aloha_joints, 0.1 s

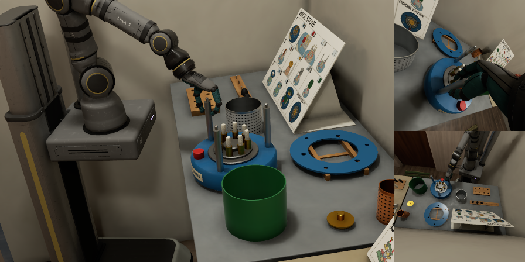R joints -20 -14 -40 132 -24 23 19, 410 -134 151, 0 0 -100, 93 -38 0, 23, tips 12 21 105, 20 57 106, 5 57 105. Torso joints 487. Base. Camera 605 -1354 734, -17 87 -46, 99 13 -10
[-0.356, -0.245, -0.699, 2.300, -0.418, 0.409, 0.336, 0.29, 0.012, 0.021, 0.105, 0.020, 0.057, 0.106, 0.005, 0.057, 0.105, 0.487, 0.000, 0.000, 0.000]

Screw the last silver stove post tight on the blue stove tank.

[-0.868, -0.450, -1.262, 2.211, -0.199, 0.507, -0.430, 0.29, 0.012, 0.021, 0.105, 0.020, 0.058, 0.106, 0.005, 0.057, 0.105, 0.487, 0.000, 0.000, 0.000]
